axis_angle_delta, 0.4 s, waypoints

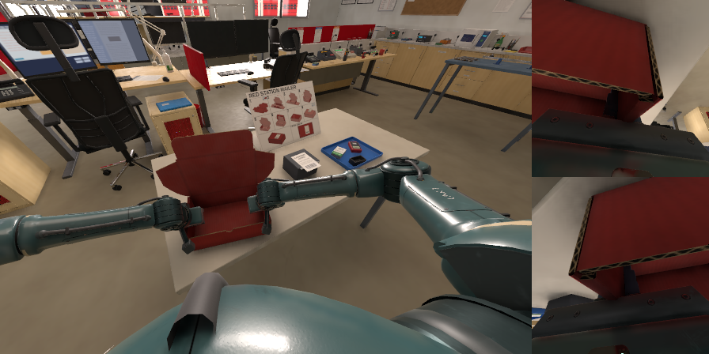R 498 -125 23, 48 -4 -87, 4 100 -3, 13. L 502 127 23, 47 -2 -88, 3 100 0, 9. Base. Head -16 43. Camera 107 -23 550, 71 -20 -68, -27 -96 0

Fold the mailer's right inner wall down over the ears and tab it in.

right position: 0.1 -0.2 -1.4; rotation: -0.70 -0.60 -0.38 1.3
left position: 0.2 0.3 -0.3; rotation: -0.26 -0.94 -0.23 1.7; gripper: 0.0
base: 0.0 0.0 0.0
head: 0.1 0.0
